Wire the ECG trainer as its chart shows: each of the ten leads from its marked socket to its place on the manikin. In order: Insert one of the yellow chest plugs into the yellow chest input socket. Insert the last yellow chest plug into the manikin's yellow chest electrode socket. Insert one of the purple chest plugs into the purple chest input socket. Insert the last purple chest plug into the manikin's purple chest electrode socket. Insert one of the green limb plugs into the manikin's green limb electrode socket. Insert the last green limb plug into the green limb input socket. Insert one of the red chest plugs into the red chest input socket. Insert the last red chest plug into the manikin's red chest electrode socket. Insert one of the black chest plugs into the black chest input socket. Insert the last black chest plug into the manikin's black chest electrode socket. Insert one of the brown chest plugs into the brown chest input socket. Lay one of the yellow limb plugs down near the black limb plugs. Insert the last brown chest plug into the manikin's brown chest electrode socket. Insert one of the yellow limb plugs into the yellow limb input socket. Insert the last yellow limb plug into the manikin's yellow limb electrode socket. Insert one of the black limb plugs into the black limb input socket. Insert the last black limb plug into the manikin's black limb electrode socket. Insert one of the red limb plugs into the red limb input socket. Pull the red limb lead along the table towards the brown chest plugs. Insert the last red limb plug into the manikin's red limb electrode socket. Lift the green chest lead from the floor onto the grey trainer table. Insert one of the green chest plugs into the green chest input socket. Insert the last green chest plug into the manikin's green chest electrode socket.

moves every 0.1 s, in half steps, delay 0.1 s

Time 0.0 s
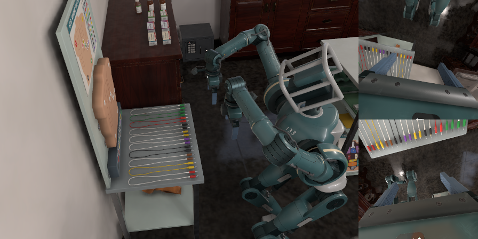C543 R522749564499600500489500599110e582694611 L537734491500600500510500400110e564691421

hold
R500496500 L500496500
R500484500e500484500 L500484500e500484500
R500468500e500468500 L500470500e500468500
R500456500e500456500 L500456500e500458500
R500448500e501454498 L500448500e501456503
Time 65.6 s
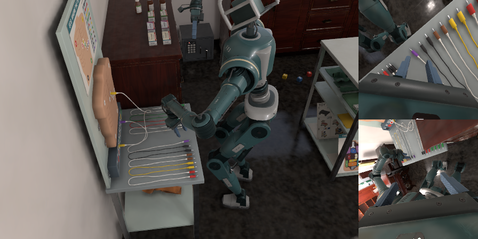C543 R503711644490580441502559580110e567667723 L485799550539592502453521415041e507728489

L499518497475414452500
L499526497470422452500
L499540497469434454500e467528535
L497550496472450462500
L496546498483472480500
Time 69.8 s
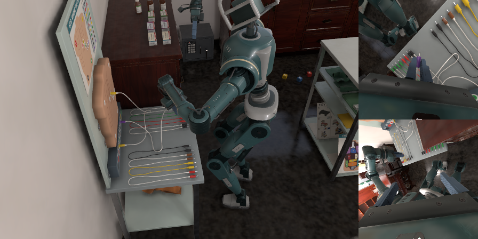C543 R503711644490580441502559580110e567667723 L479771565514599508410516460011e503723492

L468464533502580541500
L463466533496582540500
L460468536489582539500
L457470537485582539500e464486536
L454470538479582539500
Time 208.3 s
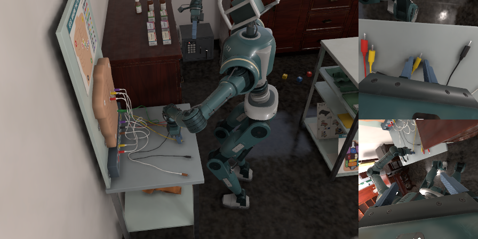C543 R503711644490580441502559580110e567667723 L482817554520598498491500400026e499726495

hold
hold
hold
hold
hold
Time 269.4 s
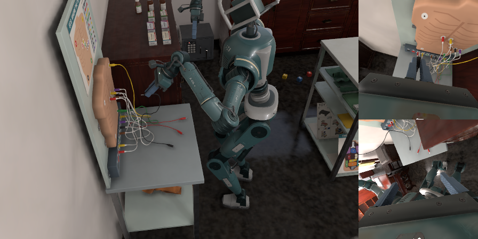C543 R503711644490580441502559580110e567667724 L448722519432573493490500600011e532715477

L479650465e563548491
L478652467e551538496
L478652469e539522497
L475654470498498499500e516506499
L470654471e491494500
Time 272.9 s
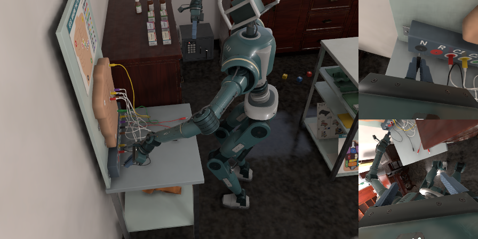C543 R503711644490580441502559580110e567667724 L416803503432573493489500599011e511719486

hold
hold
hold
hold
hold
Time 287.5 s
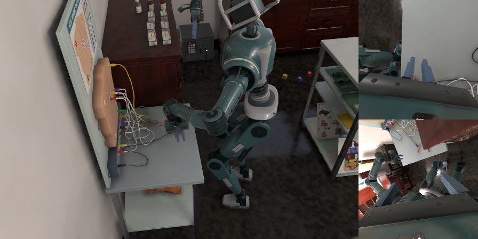C543 R503711644490580441502559580110e567667724 L484794535524597494404522483019e514715484

L493512541470408476500
L489514544466408474500
L484516546461410474500
L478522545455414473500e429514567
L469532540453424472500e427518580
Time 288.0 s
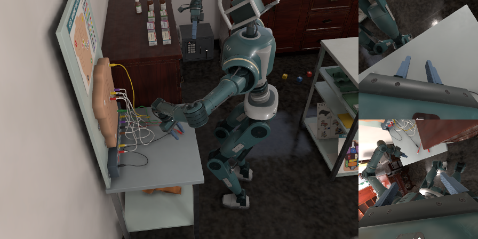C543 R503711644490580441502559580110e567667724 L481798548553585495463517409040e495717499

L460542536458438472500
L454550524475464479500
L454552513490484484500
L465540503
L480524499
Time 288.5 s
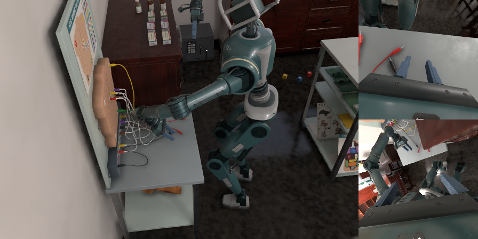C543 R503711644490580441502559580110e567667724 L471809554569573496494500400040e482727518

L492510498499502502500
L497504496
hold
hold
L500500500
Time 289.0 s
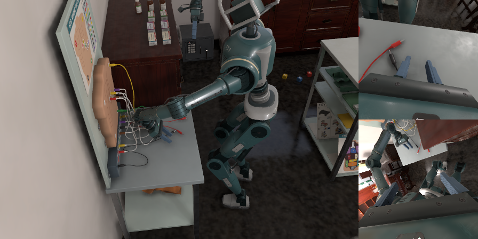C543 R503711644490580441502559580110e567667724 L470811553568573495493500400040e482728519

hold
hold
hold
hold
hold
hold
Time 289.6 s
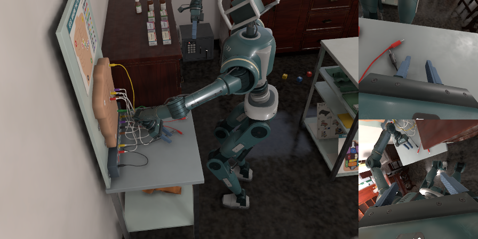C543 R503711644490580441502559580110e567667724 L470811553568573495493500400040e482728519

hold
hold
hold
hold
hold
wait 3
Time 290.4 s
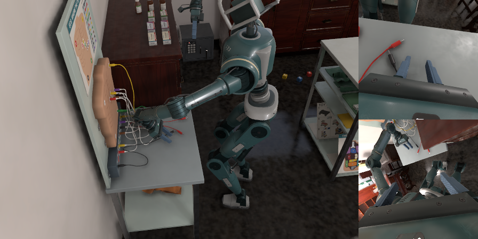C543 R503711644490580441502559580110e567667724 L470811553568573495493500400040e482728519

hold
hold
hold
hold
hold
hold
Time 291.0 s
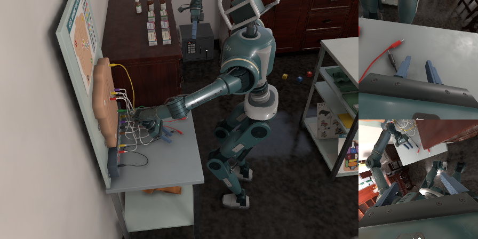C543 R503711644490580441502559580110e567667724 L470811553568573495493500400040e482728519

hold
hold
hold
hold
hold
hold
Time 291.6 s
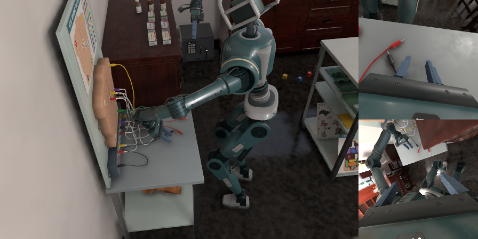C543 R503711644490580441502559580110e567667724 L470811553568573495493500400040e482728519

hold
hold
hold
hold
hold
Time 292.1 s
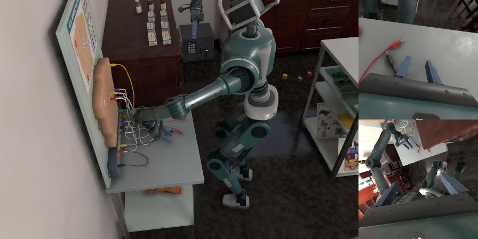C543 R503711644490580441502559580110e567667724 L470811553568573495493500400040e482728519

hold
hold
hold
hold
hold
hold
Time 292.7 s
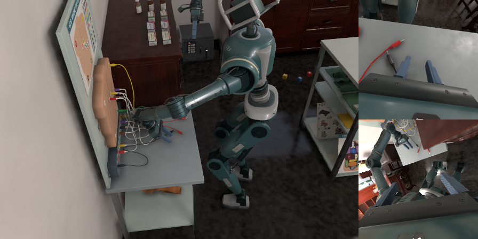C543 R503711644490580441502559580110e567667724 L470811553568573495493500400040e482728519

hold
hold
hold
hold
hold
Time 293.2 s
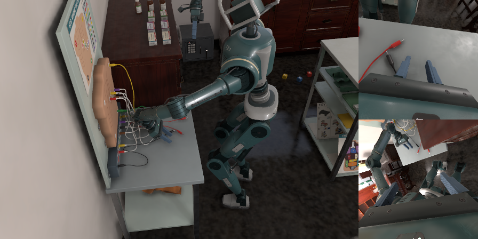C543 R503711644490580441502559580110e567667724 L470811553568573495493500400040e482728519

L497488510502490501500
L493478523501476503500
L488480543500454504500
L485488562501438503500e509496482
L482500563502434496500e508504488
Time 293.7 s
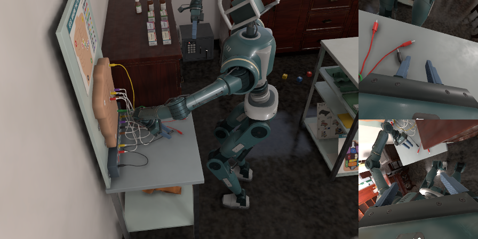C543 R503711644490580441502559580110e567667724 L467808562565574516523500403040e483727515

L483510556504442493500e504512497
L490518538503462495500e502518501
L495518520501482498500
L498512508
hold
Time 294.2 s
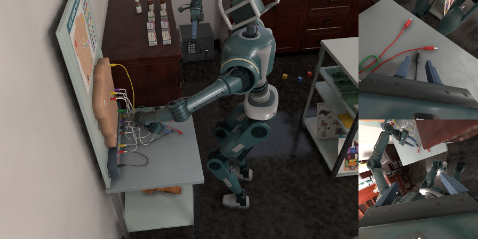C543 R503711644490580441502559580110e567667724 L465811570560572535551500414040e484730516

hold
L500500500
hold
hold
hold
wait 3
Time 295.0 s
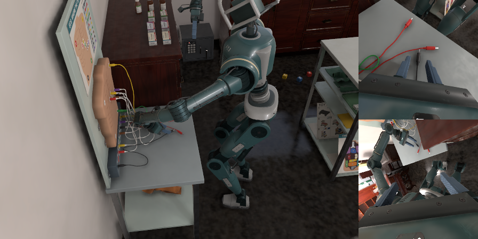C543 R503711644490580441502559580110e567667724 L465811571560572535550500414040e484730516

hold
L511504505500496500479
L521506508500494500500
L519508507
L513508504502498501500
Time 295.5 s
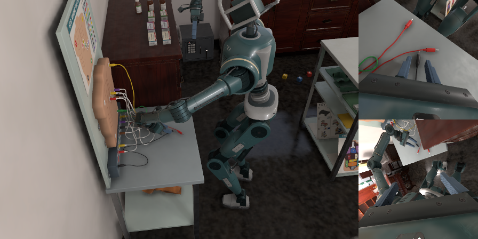C543 R503711644490580441502559580110e567667724 L468812572559572536553500415027e485730514

L511514505
L509520504501498498500
L504520504
L501516503500500500500
L500510500
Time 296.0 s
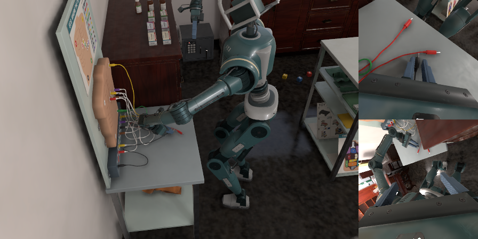C543 R503711644490580441502559580110e567667724 L470816573559571538553500415019e485732515

hold
hold
hold
hold
L500502500500500500481
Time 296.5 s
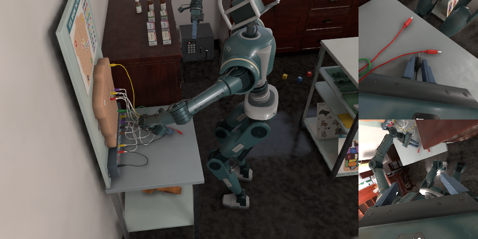C543 R503711644490580441502559580110e567667724 L470817573559571538553500415019e485733515

hold
hold
hold
hold
L502490501
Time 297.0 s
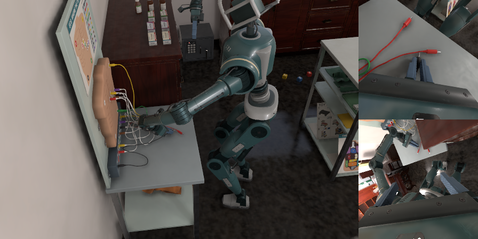C543 R503711644490580441502559580110e567667724 L470817573559571537553500415011e485733515

L507470499
L517438493501500507500
L530408484499502515500e534432432
L538400474505518530500
L539412466515542546500
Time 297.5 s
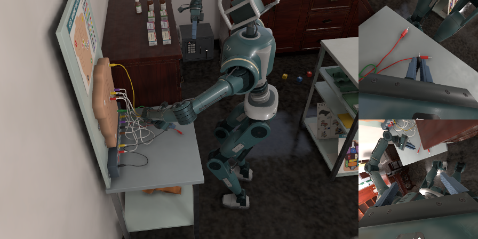C543 R503711644490580441502560580110e567667724 L476797569549580535545511411011e492720501

L533434465522562555500
L526452466523570556500
L518466469520576555500
L513474469517580555500
L508478470514582554500
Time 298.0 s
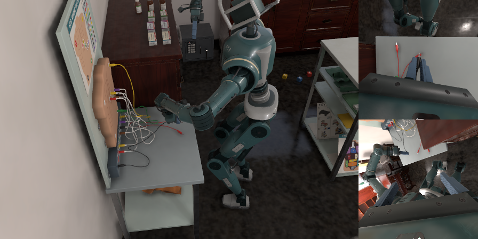C543 R503711644490580441502560580110e567667724 L481787561527592528477535409011e509715487

L505480471509584549500
L501484471503586548500
L496486471499586547500
L492486471495588547500
L487488473490590547500
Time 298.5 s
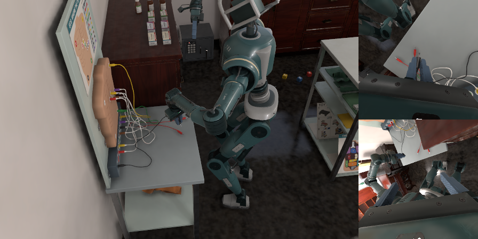C543 R503711644490580441502559580110e567667724 L481782552500598519406507466011e521715481

L482490473488590543500
L478492473482586540500
L471492472478586540500
L466494474471586539500
L461494471467586539500
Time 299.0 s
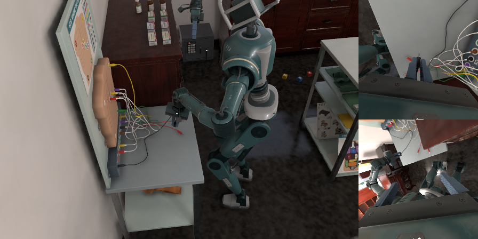C543 R503711644490580441502559580110e567667724 L474780546478597511411476538011e528715478

L458494472462586537500
L454494471457584537500
L452494471454580535500
L443492472451572536500
L430492470448562537500
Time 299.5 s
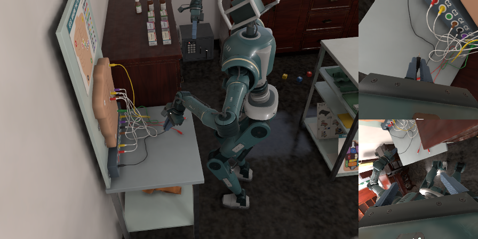C543 R503711644490580441502559580110e567667724 L461779539451587501470482594011e530715477

L408494470458542535500
L384498469474518530500
Re500500500 L368500473488502519500e435496523
L364502477496498512500e424490531
L377498482
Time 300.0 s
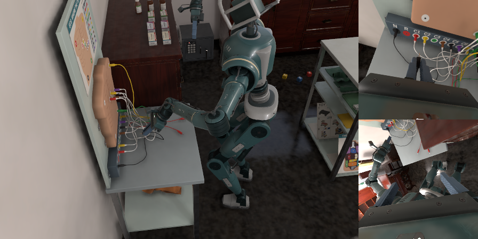C543 R503711644490580441502559580110e567667724 L431778532433574493490500600011e517715482

L399504488
L424500491
L451498496
L474498498
hold
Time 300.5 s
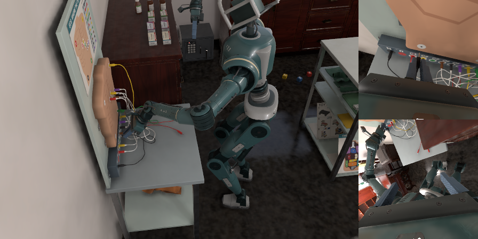C543 R503711644490580441502559580110e567667724 L413779530432573493490500599011e506715489

L498500499500500500500
hold
hold
L498500499
L493500501
L490500502500502500500
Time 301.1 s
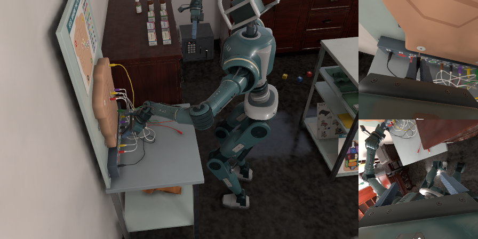C543 R503711644490580441502559580110e567667724 L412779529432573493490500600011e506715489

L488498501
L489498499
L489498499
L489500499
L489502499
